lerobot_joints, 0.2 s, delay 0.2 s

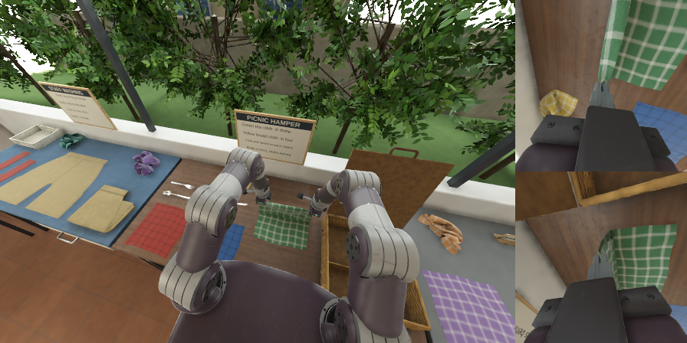R joints -6 49 34 76 -1 7 98, 529 -138 140, 25 3 -97, -97 1 -25, 2. L joints -9 50 31 79 0 6 -82, 525 119 140, 24 -4 -97, -97 0 -24, 2. Torso joints 882. Base. Head 15 48. Camera 21 20 956, 64 17 -75, 26 -97 0
{"right_j1.pos": -6.2, "right_j2.pos": 48.8, "right_j3.pos": 33.8, "right_j4.pos": 75.8, "right_j5.pos": -0.7, "right_j6.pos": 7.1, "right_j7.pos": 97.5, "right_grip.pos": 2, "left_j1.pos": -8.6, "left_j2.pos": 50.0, "left_j3.pos": 30.6, "left_j4.pos": 78.8, "left_j5.pos": -0.1, "left_j6.pos": 6.3, "left_j7.pos": -81.7, "left_grip.pos": 2, "t1.pos": 882.1, "forward.pos": 0.0, "left.pos": 0.0, "turn_left.pos": 0.0, "pan.pos": 15.0, "tilt.pos": 48.1}

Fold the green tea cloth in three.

{"right_j1.pos": -6.5, "right_j2.pos": 47.6, "right_j3.pos": 38.9, "right_j4.pos": 78.9, "right_j5.pos": 1.4, "right_j6.pos": -2.3, "right_j7.pos": 95.6, "right_grip.pos": 0, "left_j1.pos": -8.9, "left_j2.pos": 49.7, "left_j3.pos": 34.5, "left_j4.pos": 82.5, "left_j5.pos": -5.0, "left_j6.pos": -3.6, "left_j7.pos": -76.3, "left_grip.pos": 0, "t1.pos": 882.0, "forward.pos": 0.0, "left.pos": 0.0, "turn_left.pos": 0.0, "pan.pos": 15.0, "tilt.pos": 48.1}
